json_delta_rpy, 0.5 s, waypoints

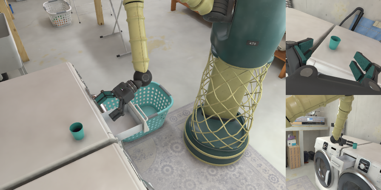R 785 -631 90, 76 -57 -31, -60 -80 1, 112. Camera 1396 -271 825, -70 -20 -69, -26 96 -2

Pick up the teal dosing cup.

{"arm": {"position": {"x": 12.2, "y": -28.8, "z": -8.0}, "rotation": {"roll": -0.4, "pitch": -0.2, "yaw": 0.0}}}
